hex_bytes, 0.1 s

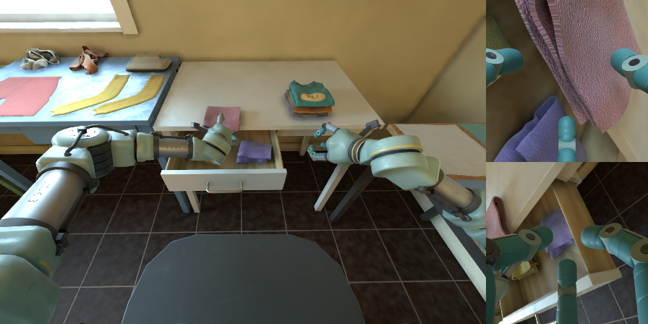R 228 405 429, -24 58 78, 16 82 -55, 28, tips 0 -22 147, 19 11 147, -19 11 147. L -80 495 589, 1 47 88, 0 -88 47, 80, tips 0 48 147, 41 -24 147, -41 -24 147. Base. Head 0 49. Camera 1294, 0 75 66, 100 0 0

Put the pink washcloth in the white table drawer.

800800800800800800CDA8008008008008008008008008007FD81A8318008008006FF800800800800800800800800800800800800800800
